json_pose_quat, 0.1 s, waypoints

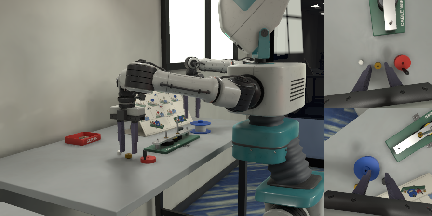R 497 -223 86, 0 0 -100, 59 80 1, 48. L 472 284 33, 0 0 -100, -99 -12 0, 45. Base. Camera -409 1271 394, 58 -80 -15, -81 -59 -2
{"right": {"position": [0.497, -0.223, 0.086], "rotation": [0.001, 0.313, 0.950, 0.002], "gripper": 0.048}, "left": {"position": [0.472, 0.284, 0.033], "rotation": [0.000, -0.748, 0.664, 0.002], "gripper": 0.045}, "base": [0.000, 0.000, 0.000]}

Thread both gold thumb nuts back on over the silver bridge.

{"right": {"position": [0.521, -0.326, 0.067], "rotation": [0.000, 0.135, 0.991, 0.001]}, "left": {"position": [0.472, 0.283, 0.033], "rotation": [0.001, -0.748, 0.664, 0.002]}}
